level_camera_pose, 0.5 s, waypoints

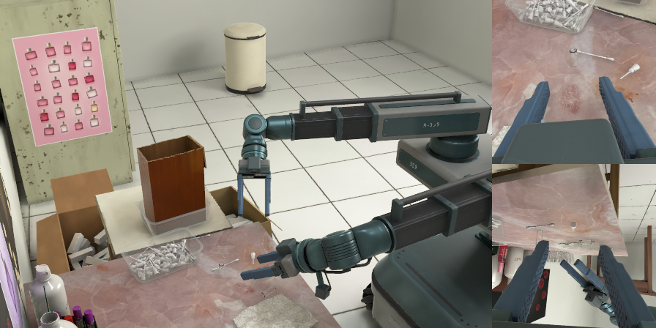R 4 851 1247, -2 55 -83, 100 0 -3, 55. L 4 849 1027, -70 55 46, 55 0 84, 55. Camera 1413, -1 50 87, 100 2 0
R501713562498555417600500497055 L501712507430555546555500584055

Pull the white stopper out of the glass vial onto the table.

done
